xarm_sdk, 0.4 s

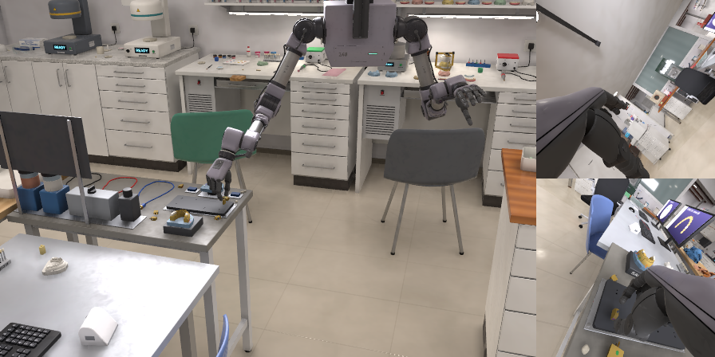R 522 -536 48, 0 1 -100, 87 -50 -1, 14, tips 15 26 125, 22 66 125, 5 44 74, -11 40 66, -27 37 59. L 559 337 376, 80 19 -57, -60 25 -76, 96, tips 15 12 123, 26 -105 124, 5 -106 125, -16 -106 122, -40 -102 103. Base. Camera 2420 -220 958, -91 -7 -40, -6 100 -3
right.set_servo_cartesian([521.6, -536.1, 47.7, -179.6, -0.2, 60.3])
right.set_gripper_position(123)
right.move_thumb(14.9, 25.9, 124.6)
right.move_index(22.2, 66.2, 125.4)
right.move_middle(5.0, 43.6, 74.3)
right.move_ring(-11.3, 40.0, 65.7)
right.move_little(-27.0, 37.4, 59.3)
left.set_servo_cartesian([558.7, 337.5, 376.4, -127.0, 18.2, -90.0])
left.set_gripper_position(850)
left.move_thumb(15.0, 12.0, 123.1)
left.move_index(25.9, -105.4, 124.4)
left.move_middle(5.0, -106.2, 125.3)
left.move_ring(-16.1, -106.3, 121.7)
left.move_little(-39.7, -102.0, 103.2)
base.move(0.0, 0.0, 0.0)

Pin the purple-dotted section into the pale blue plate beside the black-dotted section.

right.set_servo_cartesian([522.5, -535.7, 36.7, -179.7, -0.2, 60.5])
right.set_gripper_position(122)
right.move_thumb(15.1, 26.7, 124.4)
right.move_index(22.2, 66.0, 125.9)
right.move_middle(5.0, 43.6, 74.4)
right.move_ring(-11.5, 39.9, 65.3)
right.move_little(-27.4, 37.6, 58.8)
base.move(0.1, 0.0, 0.0)
